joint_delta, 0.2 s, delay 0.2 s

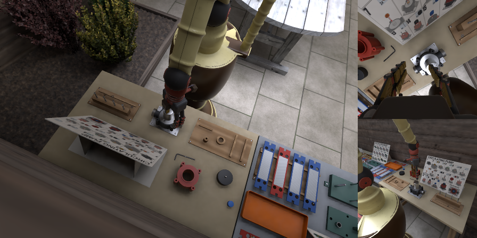R joints -1 0 37 110 1 32 32, 467 12 961, 2 1 -100, -53 -85 -2, 68. Torso joints 256. Base. Camera 827 124 1756, -41 -9 -91, -39 92 8

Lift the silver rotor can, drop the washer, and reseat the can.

R548463515552490478533500 B500500500
